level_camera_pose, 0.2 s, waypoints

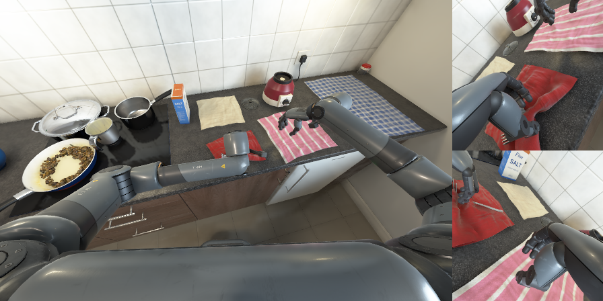R 279 522 480, -1 100 -1, -64 1 77, 35, tips 17 21 123, 26 72 125, 6 73 125, -15 73 121. L 65 567 377, -1 100 -4, -18 -4 -98, 38, tips 16 -20 123, 26 -74 125, 6 -74 124, -15 -75 121. Base. Head -2 55. Camera 1521, 0 82 57, 100 0 0
R570631370499600499436501577035t500500500i500500500m500500500r500500500 L516642344499600496482496402038t500500500i500500500m500500500r500500500 B500500500 E500500

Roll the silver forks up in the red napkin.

Ri500499500m500499500r500499500 L516639344500600497482497402040t501502500m500499500
